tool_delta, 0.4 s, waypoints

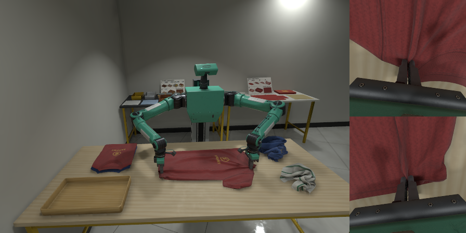R -114 783 1055, 1 100 -1, 2 -1 -100, 4. L 492 783 1074, 1 100 0, -3 0 100, 4. Base. Camera 797, -1 35 94, 100 3 0

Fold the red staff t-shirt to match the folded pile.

R499486482500500500496 L499514480500500500496 B500500500
